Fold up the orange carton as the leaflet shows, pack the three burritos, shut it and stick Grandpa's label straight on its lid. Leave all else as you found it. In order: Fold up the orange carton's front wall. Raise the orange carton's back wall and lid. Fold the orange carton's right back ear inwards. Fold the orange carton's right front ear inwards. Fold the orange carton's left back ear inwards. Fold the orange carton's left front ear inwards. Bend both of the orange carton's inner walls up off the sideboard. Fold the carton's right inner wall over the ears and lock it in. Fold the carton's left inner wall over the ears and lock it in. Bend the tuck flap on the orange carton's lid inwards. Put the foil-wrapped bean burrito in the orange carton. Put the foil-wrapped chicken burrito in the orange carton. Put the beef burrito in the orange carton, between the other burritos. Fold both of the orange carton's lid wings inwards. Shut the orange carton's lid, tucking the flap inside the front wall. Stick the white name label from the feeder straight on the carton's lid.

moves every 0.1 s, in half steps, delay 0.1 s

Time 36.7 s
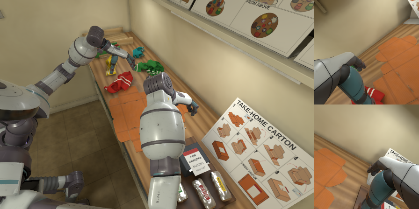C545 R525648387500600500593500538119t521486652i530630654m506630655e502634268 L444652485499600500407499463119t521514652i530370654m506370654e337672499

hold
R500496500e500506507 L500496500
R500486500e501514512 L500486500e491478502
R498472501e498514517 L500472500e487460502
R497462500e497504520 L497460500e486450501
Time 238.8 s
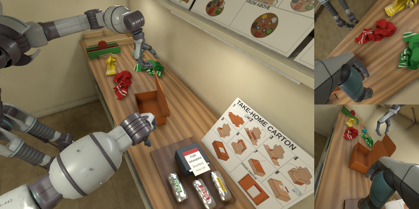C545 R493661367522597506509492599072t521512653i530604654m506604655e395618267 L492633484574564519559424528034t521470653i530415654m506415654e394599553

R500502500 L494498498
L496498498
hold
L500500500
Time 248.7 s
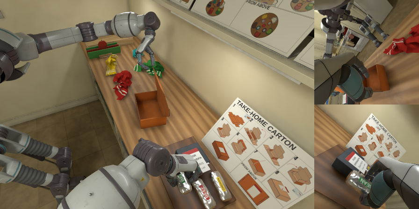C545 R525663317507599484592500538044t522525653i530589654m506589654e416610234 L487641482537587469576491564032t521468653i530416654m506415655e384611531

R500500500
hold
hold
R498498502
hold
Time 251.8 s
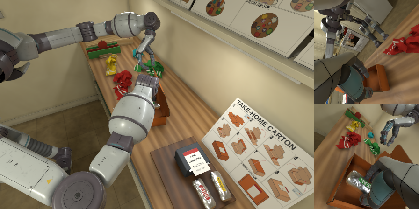C545 R492662421517599501492500600044t521525653i530589654m505589654e453620285 L487641482537588469576491564032t521468653i530416654m506415655e384611531

R481510601500476500500e524512594
R483520587500480500500e517514582
R490516551
R494506518502496498500
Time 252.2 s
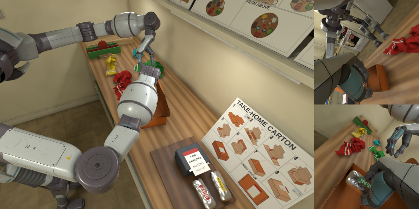C545 R488665441516599504476500597044t521525653i530589654m505589654e458622305 L487641482537587469576491564032t521468653i530416654m506415655e384611531

hold
hold
Rt501512498i499494499m501497500
hold
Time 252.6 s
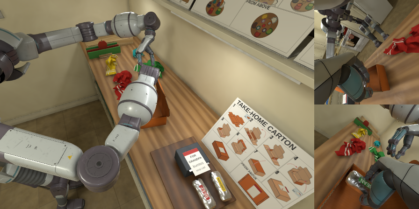C545 R488665441517598505476500597044t521525653i530589654m505589654e459623307 L487641481537588469576491564032t521468653i530416654m506415655e384611531

R502500502
hold
hold
hold
R504530500
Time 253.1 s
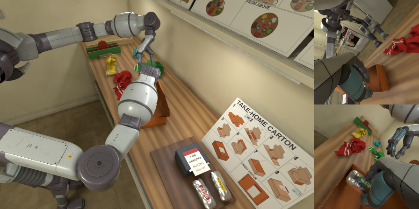C545 R488665442517598505476500597044t522525653i530589655m506590655e459623307 L487641482537587469576491564032t521468653i530416654m506415655e384611531

R508562503
R510580503
R510572503e493530507
R506562501
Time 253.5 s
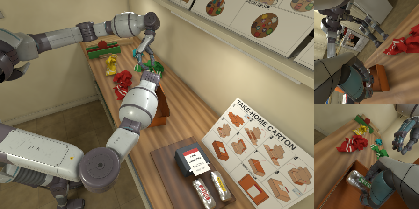C545 R489676442517598505476500597044t522525653i529590655m506590655e458628308 L487641482537588469576491564032t521468653i530416654m506415655e384611531

R502550500
R498542500500500500500
R500536500t501508499i500495499m500497499
R500520500t500503500i500498500m500499500
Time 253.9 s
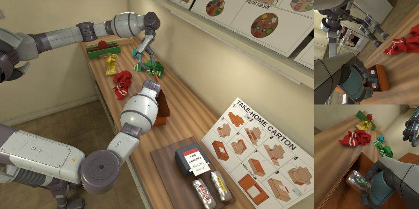C545 R490687442517598504476500597044t522525653i529590655m506590655e456633308 L487641482537588469576491564032t521468653i530416654m506415655e384611531

Rt500499500i500501500m500501500
hold
Ri500501500m500501500
R500500500t500499500i500501500m500501500
Rt500498500i500503500m500503500
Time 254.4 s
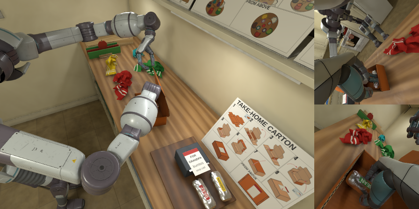C545 R490690442517598505476500597048t522523653i530592655m506592655e456635308 L487641482537587469576491564032t521468653i530416654m506415655e384611531

Rt500495500i500506500m500505500
Rt500496500i500504500
Rt500498500
hold
Rm500501499
hold
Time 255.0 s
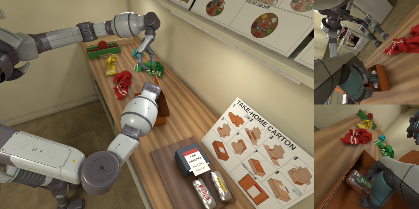C545 R490690442517598505476500597057t521519653i530596655m506596655e456635308 L487641482537587469576491564032t521468653i530416654m506415655e384611531

hold
hold
R500462500m499501500
R500424500e512460497
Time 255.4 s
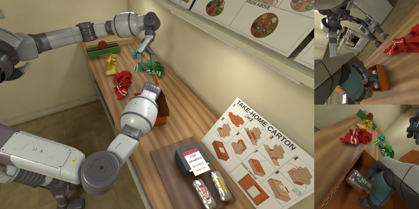C545 R490690442517598505476500597057t521519653i530596655m506596654e456635308 L487641482537587469576491564032t521468653i530416654m506415655e384611531

R496396500e516444495
R491400491e513448489
R497412466500508500500m501499501
R508434434500518502500
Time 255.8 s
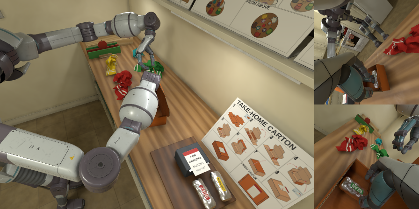C545 R489672442517598505476500597057t521519653i530596655m505597654e458626307 L487641482537587469576491564032t521468653i530416654m506415655e384611531

R516464407500524502500
R519486393500526502500e472484403
R521498389500528502500e466486401
R523498390500528500500e462488402
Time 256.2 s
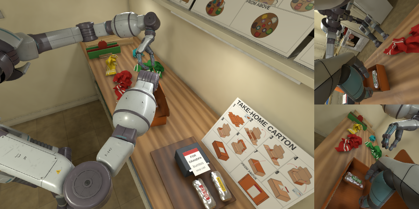C545 R492663424517599502491500600056t521519653i530596655m506596655e455621291 L487641482537587468576491564032t521468653i530416654m506415655e384611531

R521500389500528500500e460492406
R525498392500528502500e457490412
R531498392500530502500e457488420
R537498395500530502500t500499500i500501500m500502500e458486430
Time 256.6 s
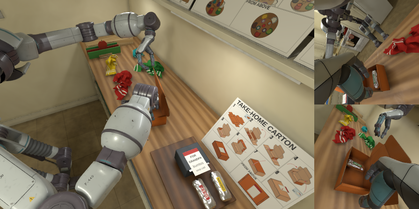C545 R497662401517599499512499599056t521519653i530596655m506596655e446619271 L487641482537587469576491564032t521468653i530416654m506415655e384611531

R547500400500532502500t500495500i500505500m500505500e461488438
R558498405498534500500t500493500i500508500m500508500e466488451
R570500412498536500500e475490464
R577500418500536500500t500496500e482492476
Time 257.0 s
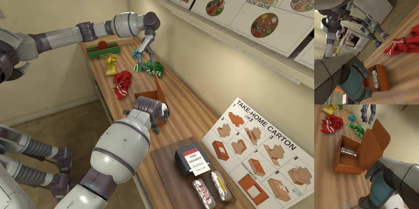C545 R506662380515599495534499594064t521516653i530600655m506600655e438616257 L487641481537588469576491564032t521468653i530416654m506415655e384611531

R583502425500536500500e491494487
R588498429500536500500
R590500431498536500500
R590500431498536498500
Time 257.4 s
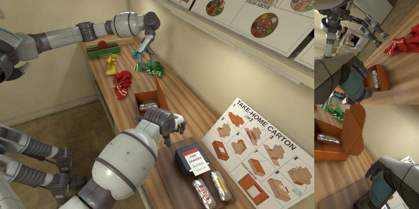C545 R523662364512599492558499582072t521512653i530604655m506604655e436615254 L487641482537587469576491564032t521468653i530416654m506415655e384611531

R590500431498536498500
R590502431500536500500e511494513
R590500433500536500500e516492519
R590500433498536498500e520492524
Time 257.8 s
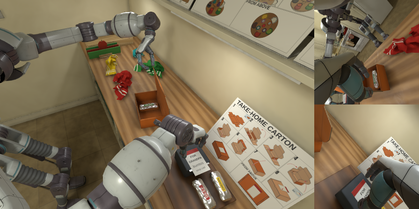C545 R542662349509599489577500564072t521512653i530604655m506604655e437614256 L487641482537588469576491564032t521468653i530416654m506415655e384611531

R590502431498536498500
R592500432498536498500
R592500434500536498500
R584500437498534498500
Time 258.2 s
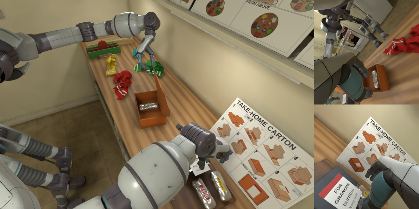C545 R560662334505599488591500542072t521512653i530604655m506604655e442613262 L487641482537588469576491564032t521468653i530416654m506415655e384611531

R554502460498522498500
R521500488
hold
R498498502498500498500
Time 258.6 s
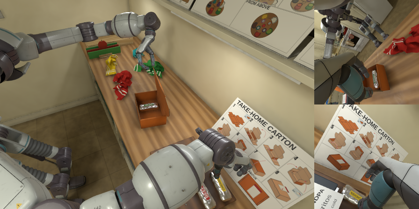C545 R572663325503599487596501526072t521512653i530604655m506604655e446613268 L487641482537588469576491564032t521468653i530416654m506415655e384611531

hold
R502506502
R502532500500502500500
R502560496500504500500e498516502
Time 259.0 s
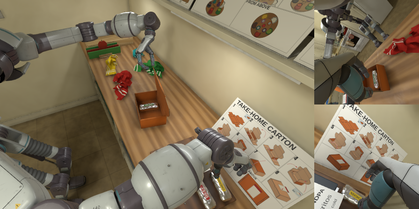C545 R572662325504599487596500526072t521512653i530604655m506604655e446614268 L487641482537587469576491564032t521468653i530416654m506415655e384611531

R501574492
R503570490500502500500
R501566490
R501564492
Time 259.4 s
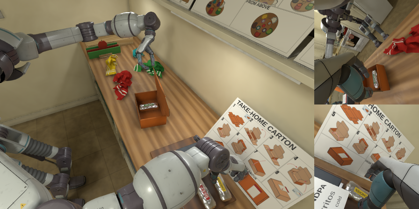C545 R572676324503599487597500524072t521512653i530604655m506604655e445618269 L487641482537587469576491564032t521468653i530416654m506415655e384611531

R503554494
R501542494t500503500i500499500m500498500
R498522496t500506500i500495500m500495500
R496508498m500495500
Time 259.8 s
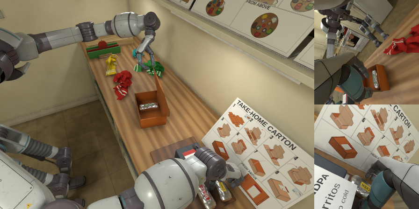C545 R573687323503599487597500524071t521512653i530604655m506604655e445623270 L487641482537588469576491564032t521468653i530416654m506415655e384611531

R496500498t500505500i500495500m500494500
R496498498t500500499i500499500m500499500
R494500499t500504500i500497500m500498499
Rt500499500i500499500
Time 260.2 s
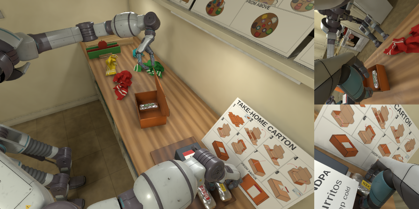C545 R572688322503599487597500524060t521518653i530599655m506598655e444624269 L487641482537587469576491564032t521468653i530416654m506415655e384611531

R498500498t500501501
Rt500505500i500496500m500497500
R500500500t500503500
Rt500505500i500495500m500496501
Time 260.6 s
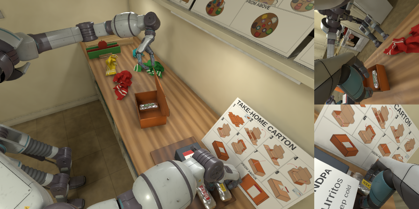C545 R571688322503599487597500524057t521519654i530597655m506597654e444624268 L487641482537587469576491564032t521468653i530416654m506415655e384611531

Rt500499500i500495500m500496500
Ri500494500m500495500
Rt500499500i500499500m500495500
Rm500495500
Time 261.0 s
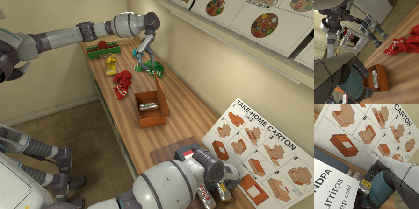C545 R572688322503599487597500524050t521521653i529592655m506591654e444624268 L487641482537587469576491564032t521468653i530416654m506415655e384611531

Rt500502500i500497500m499500500
Rt500507499i500494499m500499499
R498488500t501509499i500492499e500488496
R498468500t501509499m500498499
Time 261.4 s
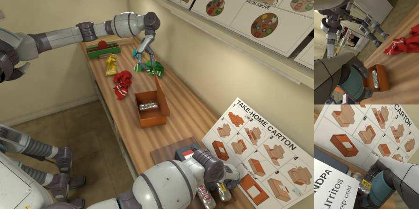C545 R572688322503599487597500524048t521522653i529592655m506590655e444624268 L487641482537587469576491564032t521468653i530416654m506415655e384611531

R500442500t500510499i500492499m500495499
R500422502t500511499m500495499
R500406500t500512498i500492498m500495499
R500404500t501513498i500492498m500495499e503460492
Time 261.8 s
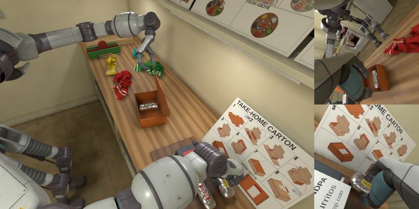C545 R571676322504599487597500524044t522524653i530588655m506589654e444619267 L487641482537587469576491564032t521468653i530416654m506415655e384611531

R500426500e504466496
R500464500
R500492500
hold
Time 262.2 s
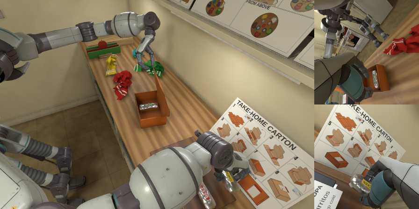C545 R571663322503599487597500524044t522524653i530588654m506589654e444613266 L487641482537587469576491564032t521468653i530416654m506415655e384611531

hold
hold
hold
R500496500
hold
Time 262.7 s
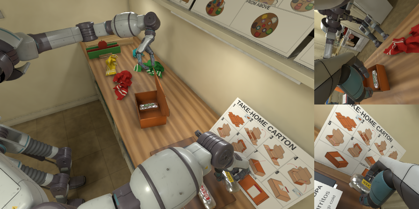C545 R571663322503599487597500524044t522524653i530588654m506589654e444613266 L487641482537587469576491564032t521468653i530416654m506415655e384611531

hold
hold
R463498529500486500500
R429496558500472500500
R410496573500464500500
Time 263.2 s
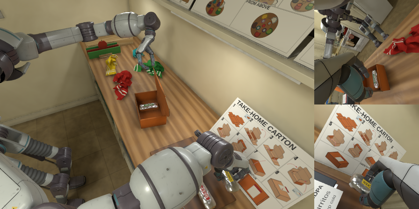C545 R569663324504599487596500527044t522524653i530588654m506589654e444613265 L487641482537588469576491564032t521468653i530416654m506415655e384611531

R410496571500464500500e475498464
R412498573502464502500e478496470
R414498573502464502500e482500476
R414498573502464502500e485502483
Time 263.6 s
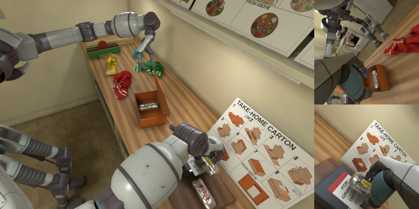C545 R551663339508599487586499551044t522524653i530588654m506589654e438614257 L487641482537587468576491564032t521468653i530416654m506415655e384611531

R412498573500464502500e489502487
R412498573500464502500e493502491
R412498573502464504500e496504496
R412498573502464504500e498504498
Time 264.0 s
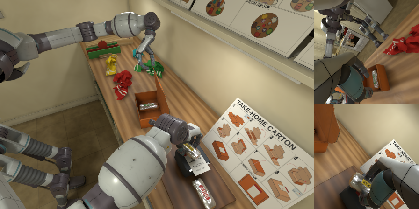C545 R533662354511599489570500571044t522524653i530588654m506589654e435614254 L487641482537587469576491564032t521468653i530416654m506415655e384611531

R414498573502464502500e502504502
R415498575502462502500e507506511
R417496579502462502500e513506517
R425496584500462502500e522506530
